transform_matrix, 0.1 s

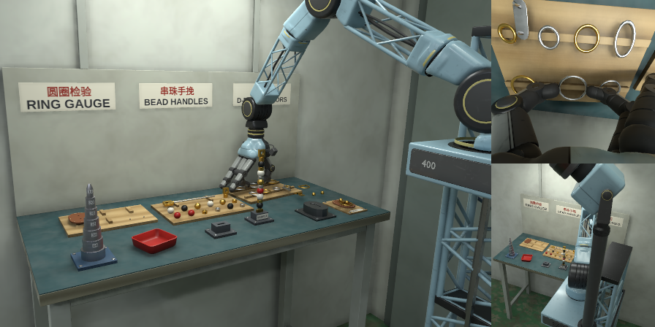R 233 -730 841, 1 1 -100, 98 19 1, 45, tips 0 -35 158, 30 125 157, 0 32 160, -30 120 161. Base. Camera 974 553 1257, -47 -86 -22, -88 48 3
matrix: -0.185 0.983 0.005 0.233 0.983 0.185 0.008 -0.730 0.007 0.006 -1.000 0.841; gripper: 0.045; thumb: 0.000 -0.035 0.158; index: 0.030 0.125 0.157; middle: 0.000 0.032 0.160; ring: -0.030 0.120 0.161
base: 0.000 0.000 0.000

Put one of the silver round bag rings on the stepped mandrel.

matrix: -0.187 0.982 0.002 0.233 0.982 0.187 0.007 -0.730 0.007 0.003 -1.000 0.841; gripper: 0.043; thumb: 0.000 -0.036 0.159; index: 0.030 0.120 0.161; middle: 0.000 0.030 0.159; ring: -0.030 0.119 0.161
